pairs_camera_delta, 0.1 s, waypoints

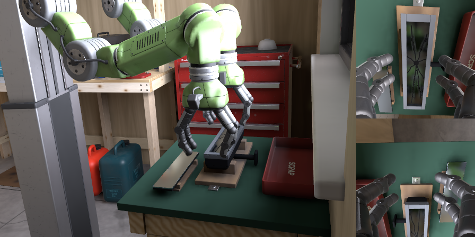R 64 62 770, 7 96 29, -94 -3 33, 59, tips 18 -38 147, 18 38 147, -18 38 147, -18 -38 147. L 135 -1 974, 7 96 29, 95 3 -33, 70, tips 18 43 147, 18 -43 147, -18 -43 147, -18 43 147. Base. Camera 405, -7 -96 -29

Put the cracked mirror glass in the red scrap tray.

R: position x=+0 y=+1 z=-1 rotation rx=+0.0 ry=+0.2 rz=+0.3 grip=+1 index index_x=+0 index_y=+0 index_z=+0 middle middle_x=+0 middle_y=+0 middle_z=+0 ring ring_x=+0 ring_y=+0 ring_z=+0 | L: position x=-7 y=+26 z=-16 rotation rx=-0.2 ry=+0.5 rz=+0.1 grip=+1 thumb thumb_x=+0 thumb_y=+1 thumb_z=+0 index index_x=+0 index_y=+0 index_z=+0 middle middle_x=+0 middle_y=+0 middle_z=+0 ring ring_x=+0 ring_y=+0 ring_z=+0 | base forward=+0 left=+0 turn_left=+0.0
